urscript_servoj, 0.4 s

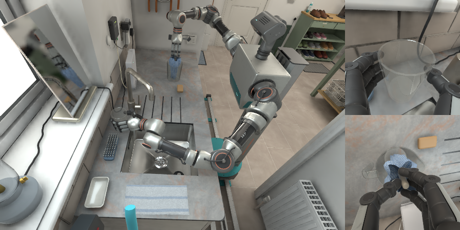R joints 127 54 -117 97 -62 85 130, 512 -278 201, 0 16 -99, 3 99 16, 7, tips 0 -10 144, 23 2 144, 0 15 147, -23 2 144. L joints 50 44 -46 76 -103 21 -108, 801 264 83, 87 -42 -26, -44 -90 0, 76, tips 0 51 145, 23 -42 146, 0 -42 146, -23 -41 146. Torso joints 666. Base. Camera 558 894 780, -4 -70 -71, -100 -2 7
servoj([2.2122, 0.9397, -2.0497, 1.6928, -1.0844, 1.4867, 2.2648]) # right
rq_move(240) # right
set_thumb([0.000, -0.010, 0.144]) # right
set_index([0.023, 0.002, 0.144]) # right
set_middle([0.000, 0.015, 0.147]) # right
set_ring([-0.023, 0.002, 0.144]) # right
servoj([0.8765, 0.7765, -0.8100, 1.3311, -1.7902, 0.3697, -1.8770]) # left
rq_move(102) # left
set_thumb([0.000, 0.051, 0.145]) # left
set_index([0.023, -0.042, 0.146]) # left
set_middle([0.000, -0.042, 0.146]) # left
set_ring([-0.023, -0.041, 0.146]) # left
set_torso([0.666])
set_base([0.000, 0.000, 0.0000])

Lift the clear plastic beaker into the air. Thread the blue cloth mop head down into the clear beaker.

rq_move(255) # right
set_thumb([0.000, -0.001, 0.139]) # right
set_middle([0.000, 0.002, 0.143]) # right
servoj([0.8275, 0.9109, -0.7733, 1.5694, -1.9047, 0.4179, -1.6727]) # left
rq_move(132) # left
set_thumb([0.000, 0.036, 0.145]) # left
set_index([0.023, -0.034, 0.146]) # left
set_middle([0.000, -0.033, 0.146]) # left
set_ring([-0.023, -0.035, 0.146]) # left
set_base([0.000, 0.000, 0.0001])
